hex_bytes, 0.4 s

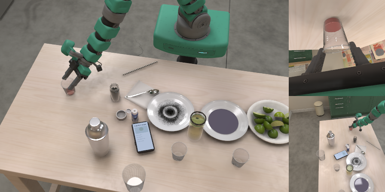R -354 1140 921, -64 67 -38, 51 0 -86, 59. Camera 2153, 0 80 59, 100 0 0

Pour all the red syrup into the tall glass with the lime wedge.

7A37F77A88058037F97E0
